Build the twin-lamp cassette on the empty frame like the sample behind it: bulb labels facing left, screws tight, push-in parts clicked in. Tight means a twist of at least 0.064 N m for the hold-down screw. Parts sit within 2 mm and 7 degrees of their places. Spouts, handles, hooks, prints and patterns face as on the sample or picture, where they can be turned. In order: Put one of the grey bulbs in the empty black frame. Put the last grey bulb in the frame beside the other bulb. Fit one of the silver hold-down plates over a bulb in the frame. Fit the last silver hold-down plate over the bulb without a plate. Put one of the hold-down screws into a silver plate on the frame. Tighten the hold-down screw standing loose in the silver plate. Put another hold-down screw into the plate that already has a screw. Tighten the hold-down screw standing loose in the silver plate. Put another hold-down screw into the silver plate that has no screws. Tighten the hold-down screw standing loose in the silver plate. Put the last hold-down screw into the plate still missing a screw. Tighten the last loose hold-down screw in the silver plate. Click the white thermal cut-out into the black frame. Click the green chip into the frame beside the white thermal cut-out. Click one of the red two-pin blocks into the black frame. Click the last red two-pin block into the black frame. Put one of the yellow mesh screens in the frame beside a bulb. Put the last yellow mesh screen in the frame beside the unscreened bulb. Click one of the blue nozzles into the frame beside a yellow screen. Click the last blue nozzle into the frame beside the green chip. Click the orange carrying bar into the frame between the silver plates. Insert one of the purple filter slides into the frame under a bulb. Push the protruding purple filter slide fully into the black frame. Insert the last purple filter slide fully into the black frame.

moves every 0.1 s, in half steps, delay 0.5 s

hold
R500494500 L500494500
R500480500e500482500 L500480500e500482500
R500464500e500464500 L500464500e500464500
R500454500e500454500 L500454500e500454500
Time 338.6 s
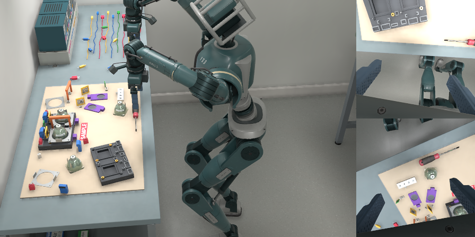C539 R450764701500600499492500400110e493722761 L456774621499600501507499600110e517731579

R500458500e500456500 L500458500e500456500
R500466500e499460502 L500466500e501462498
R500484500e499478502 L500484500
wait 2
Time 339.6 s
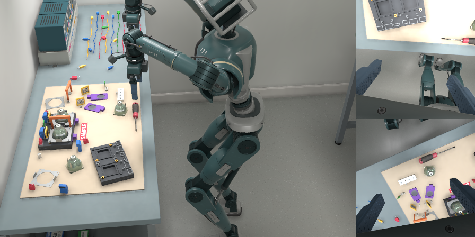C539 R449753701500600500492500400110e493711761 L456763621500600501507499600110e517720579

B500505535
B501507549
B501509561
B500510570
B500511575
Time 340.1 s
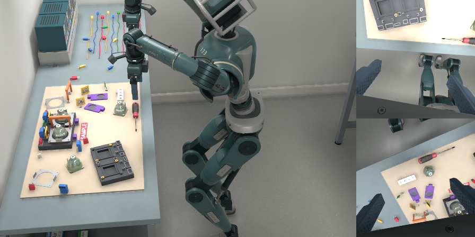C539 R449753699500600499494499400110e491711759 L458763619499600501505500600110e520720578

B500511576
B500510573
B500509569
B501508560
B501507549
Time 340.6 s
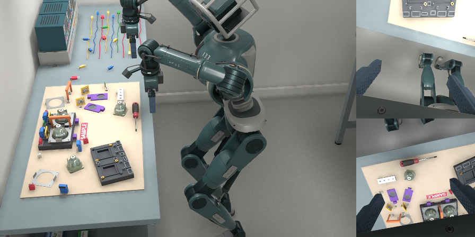C539 R451753667501600500519500402110e478711739 L479763592499600501480499598110e546720569

B500505534
B500503519
B501502510
B503505514
B507510528
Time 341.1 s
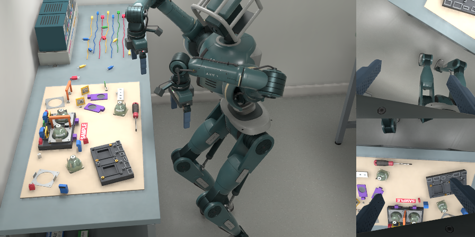C539 R458753643501600500539500408110e469711716 L501763575499600501460499592110e574720566

B511517544
B514522558
B515525568
B516527574
B517528576
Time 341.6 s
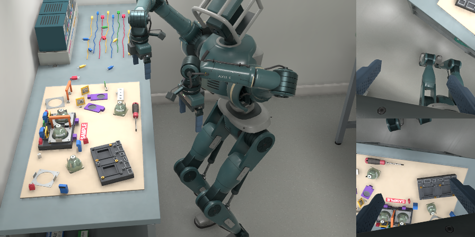C539 R462753632501600500546499411110e467711707 L510763567499600500453500588110e583720565

B516528574
B515526570
B514522561
B512518550
B508513536
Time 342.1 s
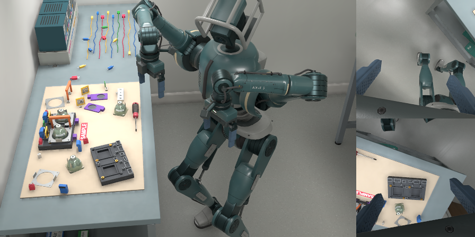C539 R477753594501600500567500426110e463711671 L540763544499600500432499573110e609720560

B504508521
hold
hold
hold
hold
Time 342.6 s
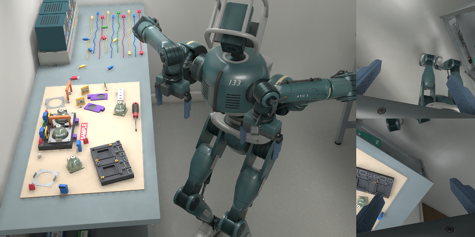C539 R494753570501600500580500440110e467711640 L565763532499600500420499560110e632720561

hold
hold
hold
hold
hold
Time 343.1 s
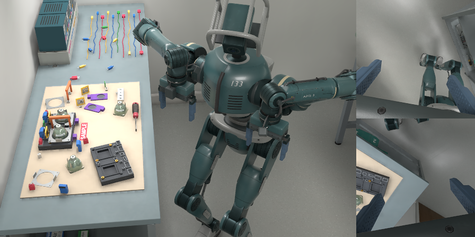C539 R495753569501600500580500440110e467711638 L566763532499600500419499559110e634720561

R495500502
R486502504500502496500
R477504508499504493500
R469506511499504493500e464516512
R464508512500504491500e458522516
R458512516499506488500e451526519
R451512519498506487500e446530528
R444516524498508487500e442536532
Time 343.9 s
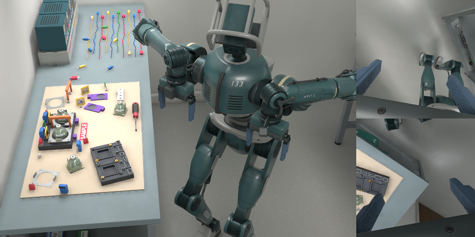C539 R493753570502600500579498439110e465711639 L566763532499600500419499559110e634720561

R439520529499510486500e439542538
R432526534499512486500e435548545
R427530538497514485500e436552552
R425534544496514486500e438558560
R423538550496516486500e444562567
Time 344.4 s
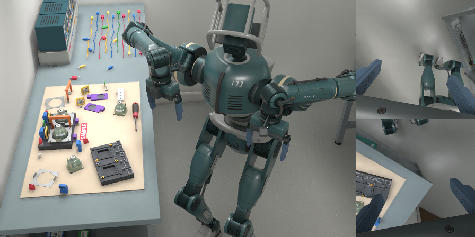C539 R481756575513599498575489435110e452719645 L566763532499600500419499559110e634720561

R421542558498520487500e449568575
R420546564498522487500e456570583
R421552571498522487500e464572589
R425554576498524490500e474570595
R430556585499526493500e485568596
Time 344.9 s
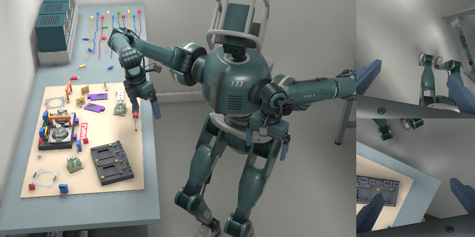C539 R464763584524597493566479428110e436733660 L566763532499600500419499559110e634720561

R434556589500528496500e496566605
R439558597502530496500e508558604
R445558602503532499500e519552608
R452554606506532501500e529546604
R459548610507532504500
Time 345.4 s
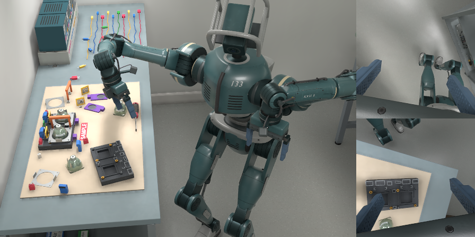C539 R444776602531594485547471417110e428751684 L566763532499600500419499559110e634720561

R467544609509530505500
R476540609511530506500
R481536608511528508500
R488530607513528509500e564504580 Le502500501
R493522603513526509500e567494570
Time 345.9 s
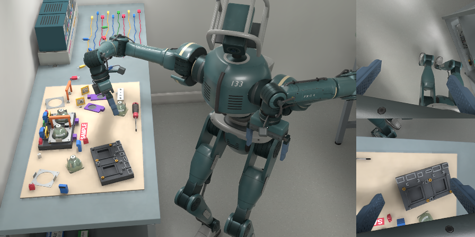C539 R429792631526594478519473406110e434764711 L566763532499600500419499559110e634720561

R498516597516524508500e565488562
R502512590516522508500e559488550
R504510582514520508500e560486545
R506506574513518509500e555482536
R509502564513516509500e551486532
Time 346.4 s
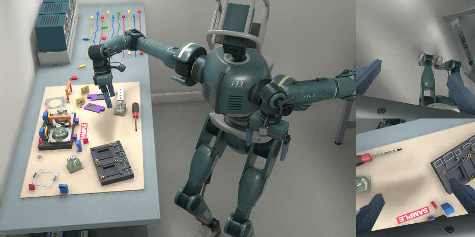C539 R425800659514597483496483402110e449767733 L566763532499600500419499559110e634720561

R507498554512514507500e543484525
R508498545511512506500e537486520
R506498535509508505500e527486512
R505500525505506503500
R503500515504504502500
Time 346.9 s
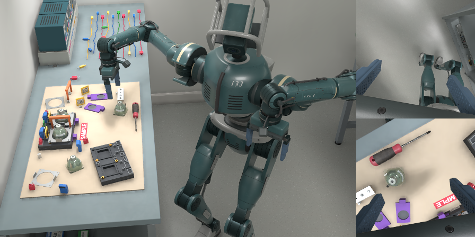C539 R427802679504600493479494402110e465763744 L566763532499600500419499559110e634720561

hold
hold
hold
R499506502500500500460
R501514503500502500460
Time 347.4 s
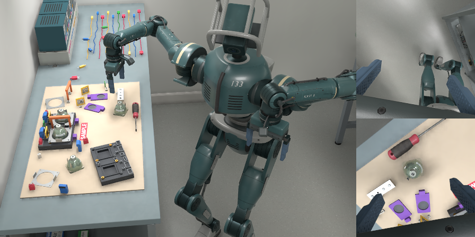C539 R428802688500600499472499404110e472760747 L566763532499600500419499559110e634720561

R501530503500502500460
R502544501500500500460
R500560500
R500568500
R500564500
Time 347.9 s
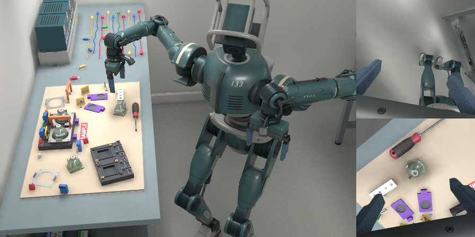C539 R428803688500600500471500404100e472760748 L566763532499600500419499559110e634720561

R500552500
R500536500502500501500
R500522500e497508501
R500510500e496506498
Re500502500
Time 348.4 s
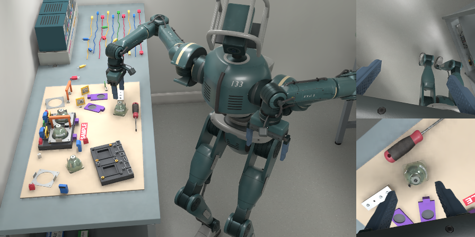C539 R428819688500600500472500404060e473759748 L566763532499600500419499559110e634720561

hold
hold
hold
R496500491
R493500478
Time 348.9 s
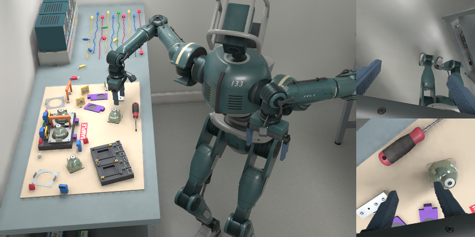C539 R428823688500600501472500404060e473760748 L566763532499600500419499559110e634720561

R484500458500498500500
R477500440500496500500
R475500432500494500500
R477500433
R482500449498496499500
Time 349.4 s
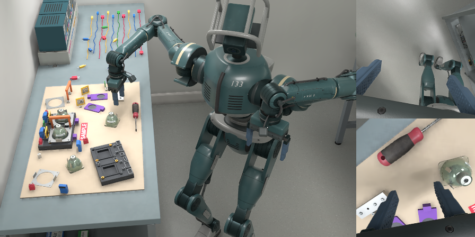C539 R427823686500600501472500404060e470760747 L566763532499600500419499559110e634720561

R488502467
hold
R498500495
hold
hold
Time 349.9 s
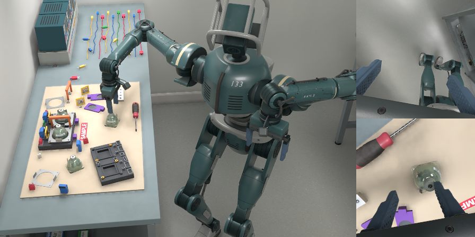C539 R422823671500600500475500403060e455762738 L566763532499600500419499559110e634720561

R497502496500500500475
R497508494502502501500
R498518492
R498526495500502500500
R499526497
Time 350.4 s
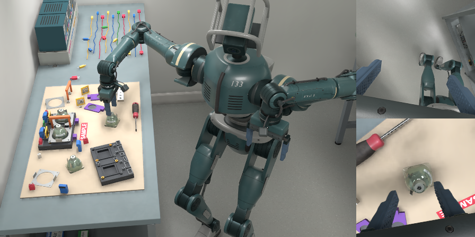C539 R421823669500600500476500403060e454763736 L566763532499600500419499559110e634720561

R500518500
R500508500
hold
hold
R500500500500500500480
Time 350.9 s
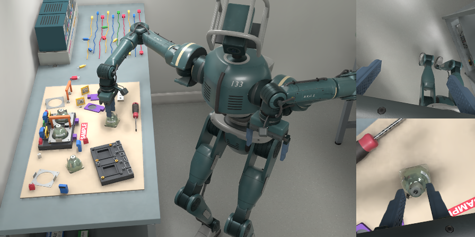C539 R421828668500600500474500403035e452763735 L566763532499600500419499559110e634720561

hold
hold
hold
hold
hold
hold
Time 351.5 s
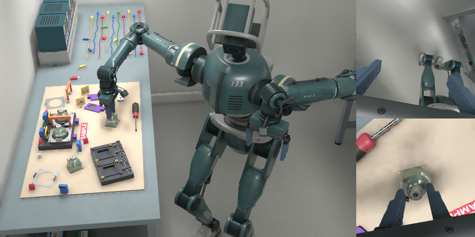C539 R421829668500600500474500403025e452763735 L566763532499600500419499559110e634720561

R500500500500500500490
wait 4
R501486498500502500500
R501468494500506500500
R499438481500522500500
R497418467500540500500
R498424449500564500500
R498444436500580500500
R498472427500592500500
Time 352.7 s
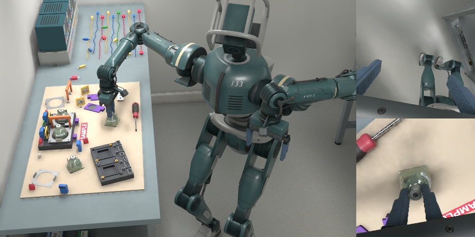C539 R421825667500600500471500404023e452763735 L566763532499600500419499559110e634720561

R499490425500596500500
R499498422502600501500
R499500422502600501500
R499502422499600502500e463508430
R499504422499600502500e467504430
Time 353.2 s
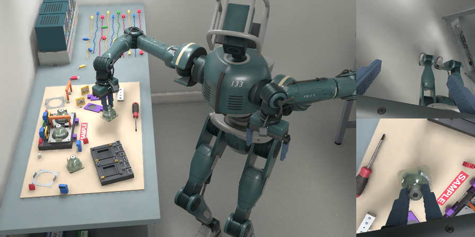C539 R420811652500600500419500442023e442765725 L566763532499600500419499559110e634720561

R499506422499600502500e471502430
R499514422500600500500
R499522422499600502500
R498528427499596502500
R500528436499582502500
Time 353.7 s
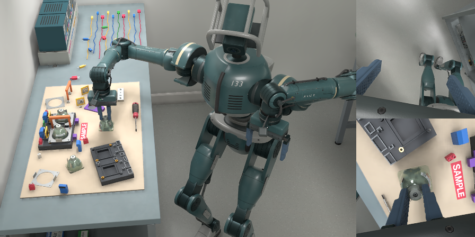C539 R419811632500600501403500526023e431769706 L566763532499600500419499559110e634719561

R498524449500566500500
R499516468500542500500
R500510484500524500500
R501504494
hold
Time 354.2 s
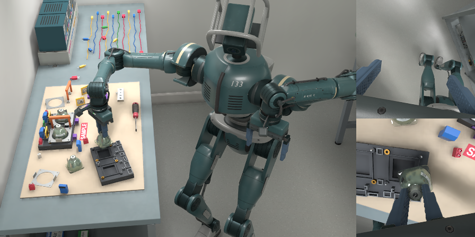C539 R419817615500600500447500585023e426772688 L566763532499600500419499559110e634720561

hold
hold
hold
hold
R499498502
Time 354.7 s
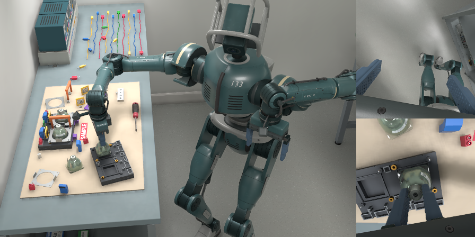C539 R419820610500600500466500594023e426773684 L566763532499600500419499559110e634720561

hold
hold
hold
R502502501
R504506502
R504508502
R502506501
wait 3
